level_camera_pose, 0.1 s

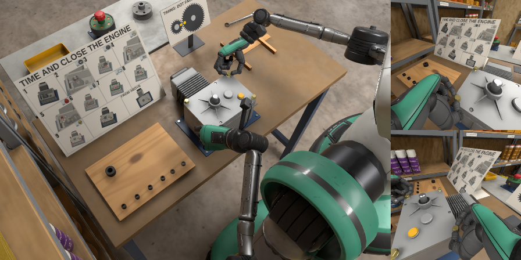R 122 924 754, 0 82 -58, -100 1 2, 4, tips 17 34 106, 18 62 108, 7 43 74, -10 40 66, -22 39 59. L 55 927 539, 2 82 58, 100 -1 -2, 4, tips 18 -33 105, 18 -61 107, 7 -43 73, -10 -40 65, -22 -39 58. Base. Camera 1926, 0 87 50, 100 0 0
R530731438500582442400501502004t500500500i500500500m500500500r500500500l500500500 L514732385502582558600499498004t500500500i500500500m500500500r500500500l500500500 B500500500

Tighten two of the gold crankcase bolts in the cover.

R531731439500582442400501502001t500503500i500500499m500500499 L514732385502582558600499498001t500498500i500504499m500500498r500500498l500499499
